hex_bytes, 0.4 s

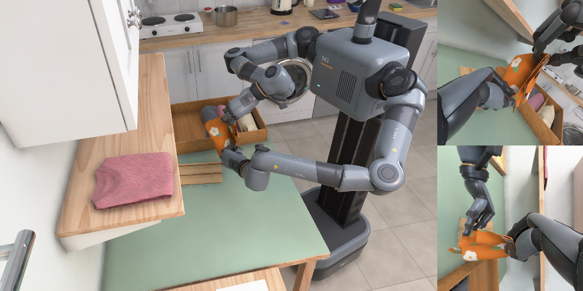R 12 631 897, -46 77 45, -70 0 -71, 1, tips 17 40 122, 24 58 124, 6 58 124, -14 43 56. L 29 744 873, 21 34 92, 98 0 -22, 0, tips 16 -42 124, 24 -54 126, 6 -50 124, -13 -40 60. Base. Camera 1699, -3 64 77, 100 5 0

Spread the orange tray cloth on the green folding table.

7F88027F9800800800FF980080080080080080080080080080080080080B7FF7FB800800800FFF8008008008008008008008008007FE7E77EA800800800
